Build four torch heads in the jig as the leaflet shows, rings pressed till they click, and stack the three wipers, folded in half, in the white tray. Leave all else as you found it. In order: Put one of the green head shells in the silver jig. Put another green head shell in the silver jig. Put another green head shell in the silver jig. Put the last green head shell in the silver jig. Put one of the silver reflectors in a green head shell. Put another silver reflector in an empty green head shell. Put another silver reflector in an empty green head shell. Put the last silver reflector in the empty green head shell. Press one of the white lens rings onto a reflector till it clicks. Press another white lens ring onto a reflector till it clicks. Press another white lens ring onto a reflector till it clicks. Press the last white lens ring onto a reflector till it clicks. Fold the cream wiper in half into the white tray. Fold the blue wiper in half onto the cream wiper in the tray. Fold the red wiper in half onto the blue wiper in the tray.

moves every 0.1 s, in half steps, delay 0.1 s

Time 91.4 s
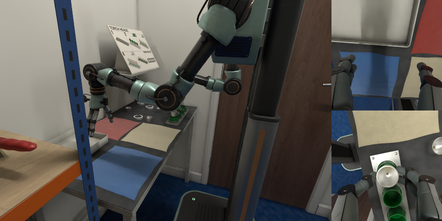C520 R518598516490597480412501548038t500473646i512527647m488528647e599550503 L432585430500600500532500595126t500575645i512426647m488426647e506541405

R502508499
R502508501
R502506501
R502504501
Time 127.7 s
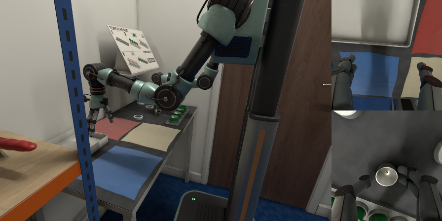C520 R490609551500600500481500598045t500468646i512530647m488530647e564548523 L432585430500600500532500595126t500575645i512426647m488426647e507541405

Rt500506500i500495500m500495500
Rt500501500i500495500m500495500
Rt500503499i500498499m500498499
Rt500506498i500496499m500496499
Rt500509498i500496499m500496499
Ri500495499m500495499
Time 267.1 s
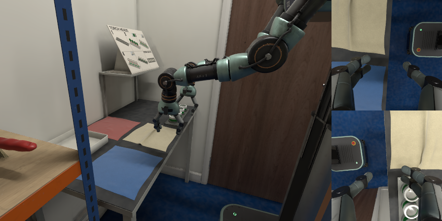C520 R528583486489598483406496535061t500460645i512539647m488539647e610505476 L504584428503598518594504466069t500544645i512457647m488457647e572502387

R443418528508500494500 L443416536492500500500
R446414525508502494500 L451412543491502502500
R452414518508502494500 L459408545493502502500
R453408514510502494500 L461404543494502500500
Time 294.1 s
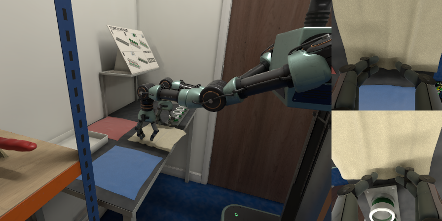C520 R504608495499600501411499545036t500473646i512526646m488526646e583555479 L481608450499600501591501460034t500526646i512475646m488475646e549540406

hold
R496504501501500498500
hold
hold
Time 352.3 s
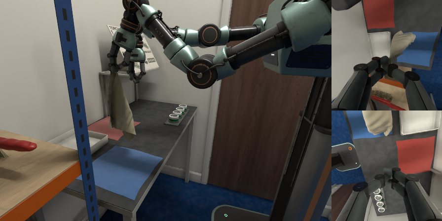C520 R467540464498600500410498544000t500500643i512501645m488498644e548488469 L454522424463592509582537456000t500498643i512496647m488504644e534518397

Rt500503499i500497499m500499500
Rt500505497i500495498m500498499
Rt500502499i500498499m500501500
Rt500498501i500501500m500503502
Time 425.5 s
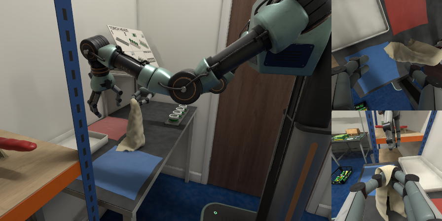C520 R468564450459532414410499543000t500494645i512503647m488500646e570545481 L445560419501596528570479569071t500544646i512456647m488456647e518527382

R504474516516502496500 L517504498512522509500t500497500i500512500m500512500
R504472516518502496500 L519504499511524511500t500496500i500505500m500510500
R504472518518502494500 L519502497511524511500t500490500i500505500m500505500
R504470518518502494500 L519504497512524509500t500497500
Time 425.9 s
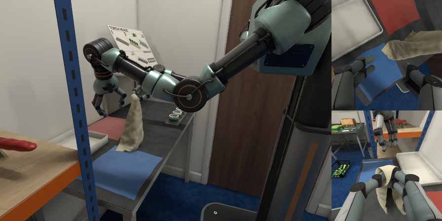C520 R468559453459543420410497544000t500494645i512503647m488500646e569544481 L449561419500593536581479554055t500540646i512467647m488468647e521532378

R504470518518504496500 L519504497512524509500t500487498i500512498m500510498
R504472518518504496500 L518504496511524511500t500496500i500502500m500502500
R504472518518502494500 L518504496511524511500t500489498i500507499m500508499
R504470518518502494500 L519504499512524509500t500501501i500497501m500497501
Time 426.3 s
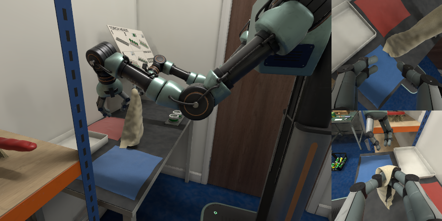C520 R469554458459555427411494546000t500494645i512503647m488500646e568543480 L452562418500590544591483537039t500530645i512473646m488473646e525536374

R504470518518502494500 L519504499512524509500
R504474516516502496500 L521508499514524508500t500504501
R504474518516502496500 L522514502515524506500i500498500
R503474519518502496500 L524520504515522504500
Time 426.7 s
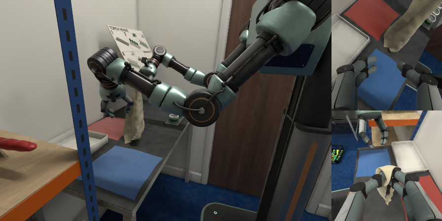C520 R469548462460565436412491546000t500494645i512503647m488500646e564541480 L456564418503585553597486518042t500530646i512471647m488471647e528539369

R503474521515502498500 L525524509518522503500m500499500
R503476521515502500500 L528526510518522501500
R502478523515500498500 L528528512519522499500
R503476521515500498500 L528530512519522499500
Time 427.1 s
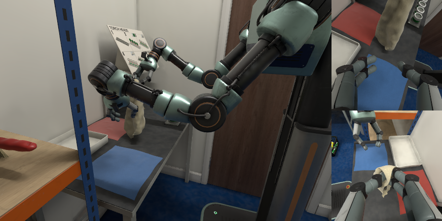C520 R469543466460573444412487546000t500494645i512503647m488500646e561538480 L462569421511578562599487499043t500531646i512470646m488470647e531541366

R503476521515502500500 L528530510518522501500
R503476521515502500500 L528530510518522501500
R503476521513500497500 L528528512519522499500
R503476521513500497500 L528528512517522498500
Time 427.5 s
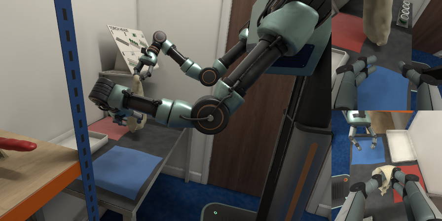C520 R469538471460579453413483545000t500494645i512503647m488500646e558536480 L468576423522568570597488481043t500531646i512470646m488470647e532543365

R503478521515502498500 L528528512516522500500
R503480519513502499500 L524524511515518500500
R502482515511500499500 L520520510513516499500
R503488511 L515512506508512500500
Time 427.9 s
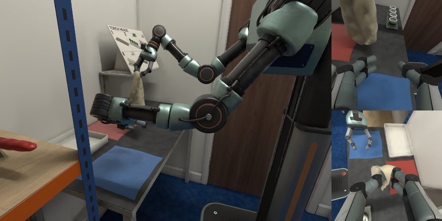C520 R469534476461583461413480544000t500494645i512503647m488500646e555532481 L473582426534559573593490465043t500531646i512470646m488470647e532542366

R503492505504500499500 L511506505506506500500
L506502502
R502496501
hold
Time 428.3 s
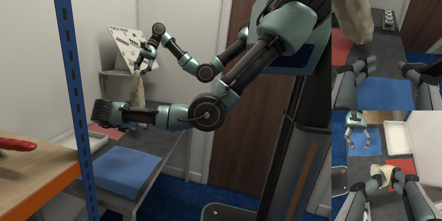C520 R469533477461585463412479544000t500494645i512503647m488500646e553531481 L475584426537556574592492461043t500531646i512470646m488470647e531542367

hold
hold
hold
hold
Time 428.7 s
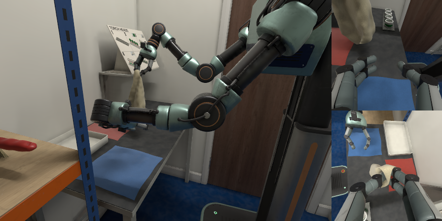C520 R469533477461585463412479544000t500494645i512503647m488500646e553531481 L474584426537556574592492461043t500531646i512470646m488470647e531542367

R502498501
hold
hold
hold
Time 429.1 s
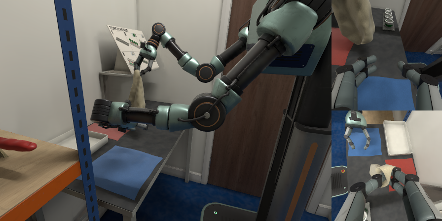C520 R469533477461585463412479544000t500494645i512503647m488500646e553531481 L474584426537556574592492461043t500531646i512470646m488470647e531542367

hold
hold
hold
hold
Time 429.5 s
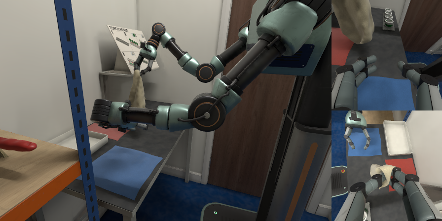C520 R469533477461585463412479544000t500494645i512503647m488500646e553531481 L474584426537556574592492461043t500531646i512470646m488470647e531542367

hold
hold
hold
hold
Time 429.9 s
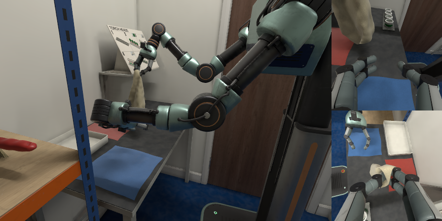C520 R469533477461585463412479544000t500494645i512503647m488500646e553531481 L474584426537556574592492461043t500531646i512470646m488470647e531542367

hold
hold
hold
hold
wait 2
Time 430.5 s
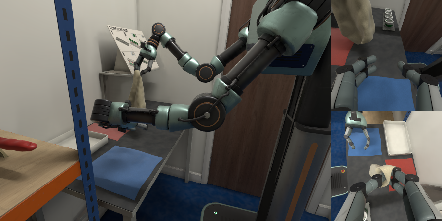C520 R469533477461585463412479544000t500494645i512503647m488500646e553531481 L474584426537556574592492461043t500531646i512470646m488470647e531542367

hold
hold
hold
hold
hold
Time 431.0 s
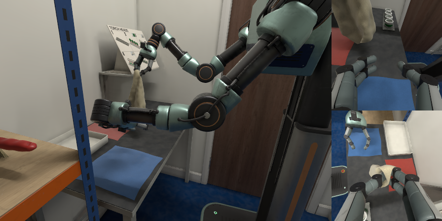C520 R469533477461585463412479544000t500494645i512503647m488500646e553531481 L474584426537556574592492461043t500531646i512470646m488470647e531542367

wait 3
R502498501501498502500
R502498501503496503500
R504498501505490505500
R504498501506484508500
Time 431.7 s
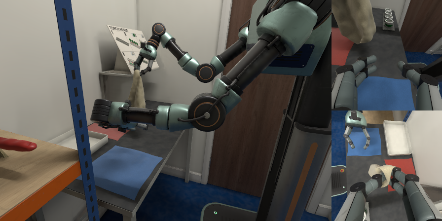C520 R469533477461585464412478542000t500494645i512503647m488500646e553531481 L474584426537556574592492461043t500531646i512470646m488470647e531542367

R502498501508480508500
R502498501510478509500
R502498501511476511500
R504498499513474512500
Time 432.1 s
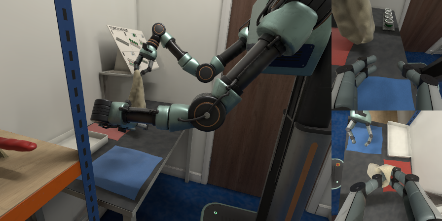C520 R469533477461584463409470528000t500494645i512502647m488500646e553531481 L474584426537556574592492461043t500531646i512470646m488470647e531542367

R504498499511474511500
R502498501511474511500
R502498501511474511500
R502498501511476511500
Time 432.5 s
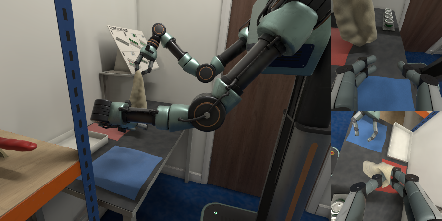C520 R469533477461584463408461507000t500494645i512502647m488500646e553531481 L475584426537556574592492461043t500531646i512470646m488470647e531542367

R502498501511476511500
R502498499511474511500
R504498499511474511500
R504498501511476511500
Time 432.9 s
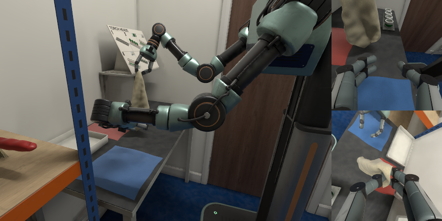C520 R469533477461584463413453486000t500494645i512502647m488500646e553531481 L474584426537556574592492461043t500531646i512470646m488470647e531542367

R502498501511476511500
R502498501511474511500
R502496501512474509500
R504496501512476509500
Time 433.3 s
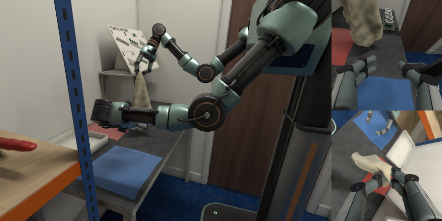C520 R469534477461584463422448466000t500494645i512502647m488500646e554531481 L474584426537556574592492461043t500531646i512470646m488470647e531542367

R502498499511476511500
R502500499511474511500
R502498501511474511500 L504498501
R504496501513476512500
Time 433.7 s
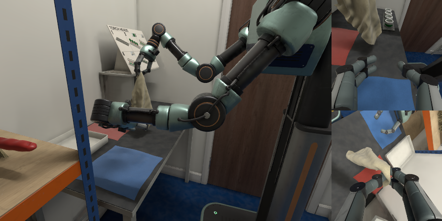C520 R469534477461584463434447447000t500494645i512502647m488500646e553531481 L474584426537556574592492461043t500531646i512470646m488470647e531542367

R504498501511476511500
R502498501511474511500
R502498501511474511500
R502498501511476511500
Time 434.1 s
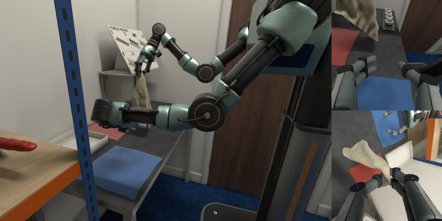C520 R469533477461584463450447431000t500494644i512502647m488500646e553531481 L475584426537556574592492461043t500531646i512470646m488470647e531542367

R504498499511476511500
R504498499511474511500
R502498501511474511500
R502498501511476511500
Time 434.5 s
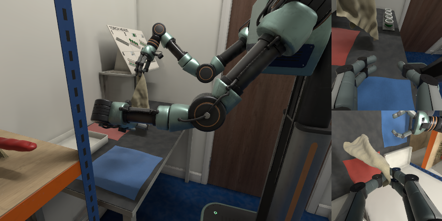C520 R469533477461584463469450419000t500494644i512502647m488500646e554531481 L475584426537556574592492461043t500531646i512470646m488470647e531542367

R502498501511476511500
R502498501511474511500
R502498501512476509500
R504498499512476509500
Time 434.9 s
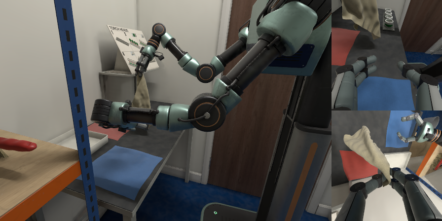C520 R469533477461584463489456411000t500494644i512501647m488500646e554531481 L475584426537556574592492461043t500531646i512470646m488470647e531542367

R504498499511474511500
R502498501511474511500
R502498501511476511500
R502496501513476512500
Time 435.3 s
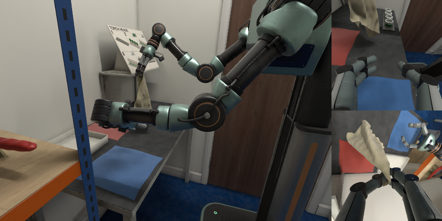C520 R469534477461584463510464407000t500494644i512501647m488500646e553531481 L475584426537556574592492461043t500531646i512470646m488470647e531542367

R502498501511476511500
R502498501511474511500
R504498501511474511500
R504498499511476511500
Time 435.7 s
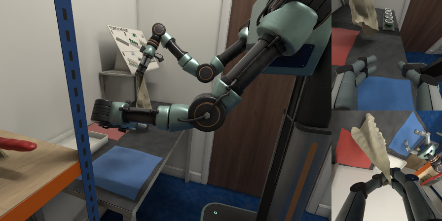C520 R469534477461584463530474408000t500495644i512501647m488500646e553531481 L475584426537556574592492461043t500531646i512470646m488470647e531542367

R504498499511476511500
R502498501511474511500
R502498501511474511500
R502498501511476511500
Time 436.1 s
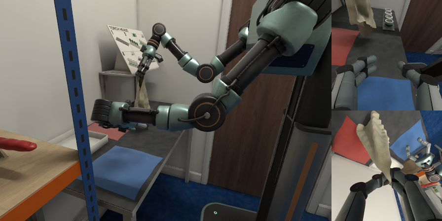C520 R469533477461584463549485414000t500495644i512501646m488500646e554531481 L475584426537556574592492461043t500531646i512470646m488470647e531542367

R502496501511476511500
R502496499511476511500
R504498499510478509500
R504498501509482506500
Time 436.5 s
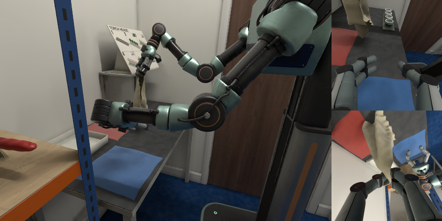C520 R469533477461584463564497424000t500495644i512501646m488500646e554531481 L475584426537556574592492461043t500531646i512470646m488470647e531542367

R502498501507488506500
R502498501503492503500
R502498501501496502500
hold
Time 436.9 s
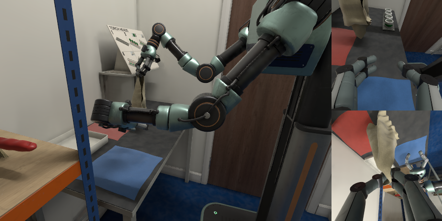C520 R469533477461584463572503431000t500495644i512501646m488500646e553531481 L475584426537556574592492461043t500531646i512470646m488470647e531542367

hold
R504498499
hold
hold
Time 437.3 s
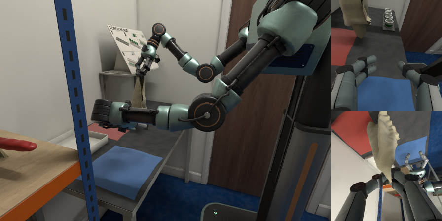C520 R469533477461584463572503431000t500495644i512501646m488500646e554531481 L475584426537556574592492461043t500531646i512470646m488470647e531542367

hold
hold
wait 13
L501496504t500495500i500505500m500505500
L501494511502500501500
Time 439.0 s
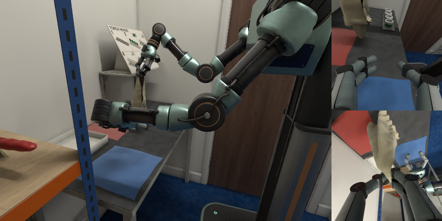C520 R469533477461584463572503431000t500495644i512501646m488500646e554531481 L475584426537556574592492461043t500531646i512470646m488470647e531542367

R502498501 L501490521504498501500t500495500m500505500
L500486531506496502500t500497499m500502499
L499482541508494502500t500490497i500507498m500508498
L500480548510494501500t500496499i500502499m500503499
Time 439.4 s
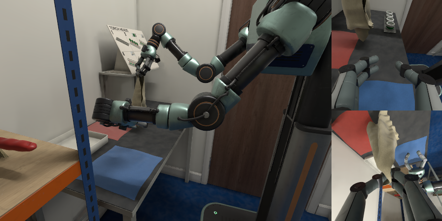C520 R469533477461584463572503431000t500495644i512501646m488500646e554531481 L474582431536555576592493462034t500526646i512475646m488475647e531542369

L499480549512494501500t500492498i500506499m500507499
L499480549512492501500t500504501i500499501m500498501
L499480549510492501500
L500480548510494501500t500505502
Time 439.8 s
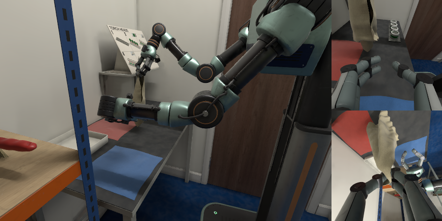C520 R469533477461584463572503431000t500495644i512501646m488500646e554531481 L473578442531548582594497466022t500519644i512480645m488481645e532542374

L499482543508494500500
L501484535508494502500
L502488523
L501492513504498501500
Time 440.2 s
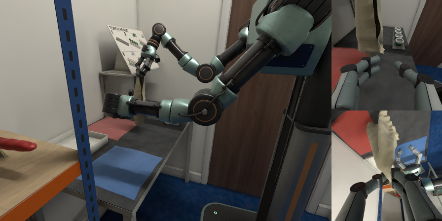C520 R469533477461584463572503431000t500495644i512501646m488500646e554531481 L472575451527543586595499470029t500524646i512478646m488477646e533542378

L500496506
hold
hold
L503500503502500499500t500496500i500503500m500504500
